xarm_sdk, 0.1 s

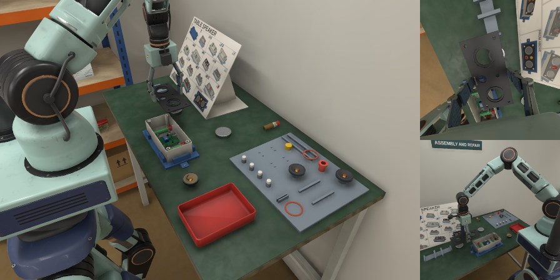R 356 395 116, 1 1 -100, 100 8 1, 90. Base. Camera 119 -537 635, 31 72 -62, 91 -42 -3
arm.set_servo_cartesian([356.1, 395.2, 115.8, 179.6, -0.7, 94.5])
arm.set_gripper_position(552)
base.move(0.0, 0.0, 0.0)

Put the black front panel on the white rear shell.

arm.set_servo_cartesian([346.6, 329.7, 120.8, 180.1, -0.2, 94.6])
arm.set_gripper_position(526)
base.move(-0.1, 0.0, 0.0)
